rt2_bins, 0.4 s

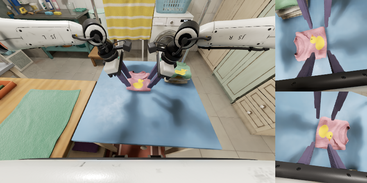R 488 -66 873, 16 30 -94, 99 -6 15, 46. L 496 50 875, 14 -32 -94, -99 2 -15, 44. Base. Head 0 52. Camera 145 0 1228, 61 0 -79, 0 -100 0

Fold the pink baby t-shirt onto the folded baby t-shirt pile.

0 127 128 128 128 127 128 163 127 128 128 128 126 128 161 128 128 128 128 128
